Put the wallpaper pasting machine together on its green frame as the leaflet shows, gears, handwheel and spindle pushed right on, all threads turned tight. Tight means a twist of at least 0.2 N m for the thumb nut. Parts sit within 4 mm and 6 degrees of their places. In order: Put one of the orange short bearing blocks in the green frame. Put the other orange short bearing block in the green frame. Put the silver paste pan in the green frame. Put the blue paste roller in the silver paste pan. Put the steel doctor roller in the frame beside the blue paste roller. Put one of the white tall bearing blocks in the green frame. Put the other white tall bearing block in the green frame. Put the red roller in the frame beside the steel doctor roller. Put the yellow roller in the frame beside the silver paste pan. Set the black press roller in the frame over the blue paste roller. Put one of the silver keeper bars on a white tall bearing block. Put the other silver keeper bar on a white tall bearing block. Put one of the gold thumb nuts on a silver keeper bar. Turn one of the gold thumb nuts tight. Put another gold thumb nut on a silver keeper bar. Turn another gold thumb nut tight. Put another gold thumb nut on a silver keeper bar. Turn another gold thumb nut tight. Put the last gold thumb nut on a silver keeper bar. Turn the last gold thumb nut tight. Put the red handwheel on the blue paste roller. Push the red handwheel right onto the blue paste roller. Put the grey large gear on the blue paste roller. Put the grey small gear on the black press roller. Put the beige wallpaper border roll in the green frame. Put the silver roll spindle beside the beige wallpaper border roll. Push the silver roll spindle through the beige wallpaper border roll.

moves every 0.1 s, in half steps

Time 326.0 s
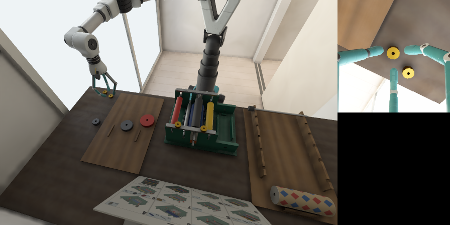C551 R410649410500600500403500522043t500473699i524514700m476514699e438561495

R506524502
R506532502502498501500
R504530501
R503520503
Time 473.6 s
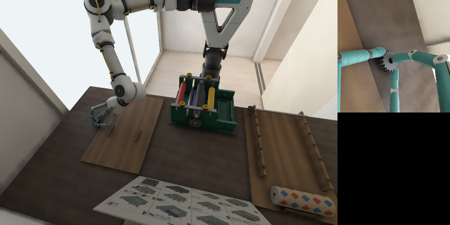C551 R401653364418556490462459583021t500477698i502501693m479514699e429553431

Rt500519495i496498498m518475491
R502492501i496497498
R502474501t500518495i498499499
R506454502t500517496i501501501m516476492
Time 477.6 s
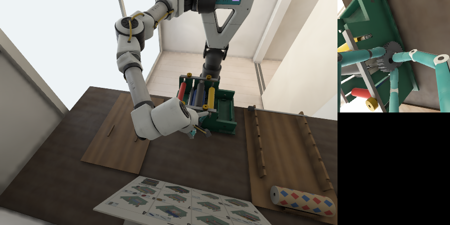C551 R525634342534581548416549477022t500477699i503502694m479513699e466561389

R504498511
R504498511
R505498512
R505498512
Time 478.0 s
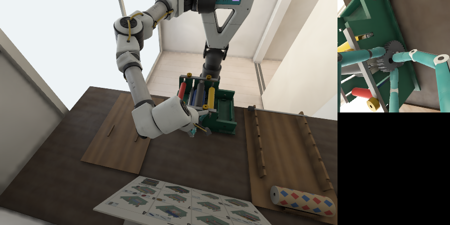C551 R525634344534581548416549476022t500477699i503502694m479513699e465560390

R506498515
R506498515
R507498516
R506498515
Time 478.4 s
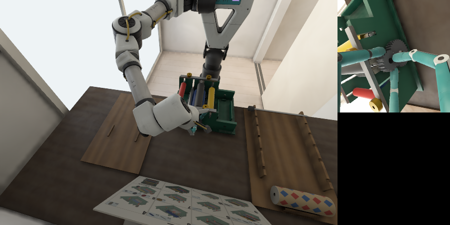C551 R525634346534581548416549476022t500477699i503502694m479513699e463560391

R506498515
R506498515
R506498515
R505498512
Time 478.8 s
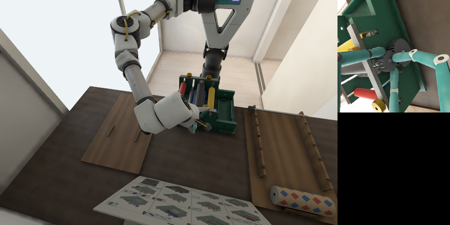C551 R526634348534581548416549476022t500477699i503502694m479513699e461560392

R505498509
Rt500513497i501501501m514480493
R503498505
Ri499500500m515480493
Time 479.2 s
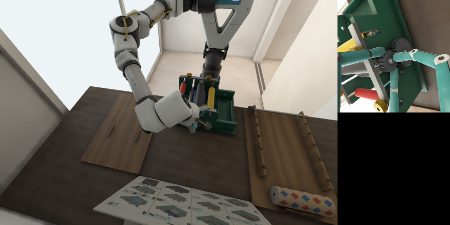C551 R526634349534581548416549476023t500477699i505503695m479513699e461560393

hold
Rm514481493
hold
Rt500492500i505503499m492504500
hold
Rt500492500i505503499m492505501
Rt500491500i509505502m493505500
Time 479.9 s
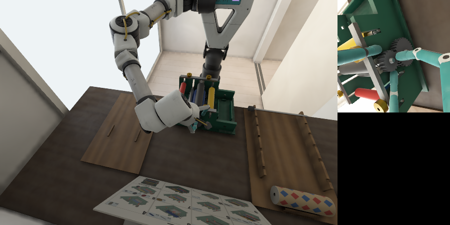C551 R526634349534581548416549476038t500469699i509506693m472517699e461560393

Rt500495500i507503503m497502500
Ri503501503m499500500
Rt500498501i501500502
Ri501501502m501499500
Rt500498502
hold
Rt500498501
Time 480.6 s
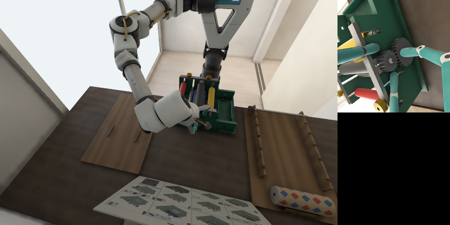C551 R526634349534581548416549477048t500465700i517510698m469518700e461560393

Rt500497499
Rt500497498
Rt500497498
hold
R501492498
R499482489t500500501
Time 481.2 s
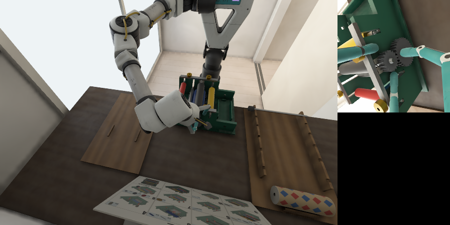C551 R526634349534581548416549477049t500463698i517510698m469518700e461560393

R497462482t500502502
R497440479t500502502
R497418479t500501501i500500501
R499406486e508454494
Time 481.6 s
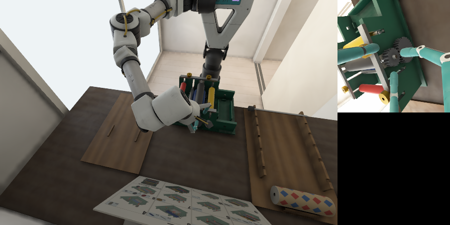C551 R526626346534581548416549476048t500464700i517510699m469518700e462557391

R499410492t500500499
R501424496
R501446498
hold
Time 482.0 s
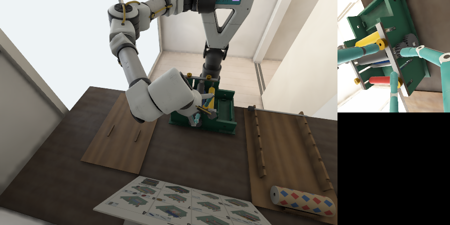C551 R525614345534581548416549476048t500465699i517510699m469518700e463550391

hold
R503494503
hold
hold
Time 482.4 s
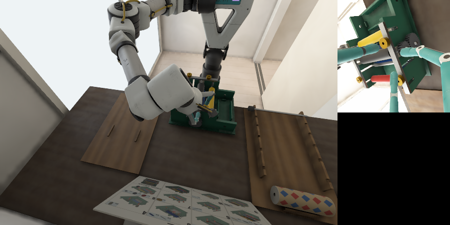C551 R525612344534581548416549476048t500465699i517510699m469518700e463550391

B500503500
B500512500
B499524501
B499537501
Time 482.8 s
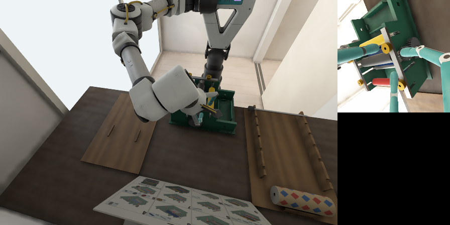C551 R530612343534581548416550476048t500465699i517510699m469518700e468550390

B498548502
B498557502
B498562502
B498564502
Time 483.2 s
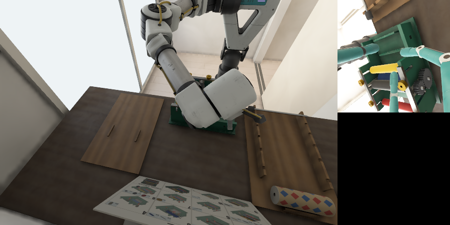C551 R557612338533581549416549476048t500465699i517510699m469518700e492550384

B497564502
B497562502
B498558502
B499551502
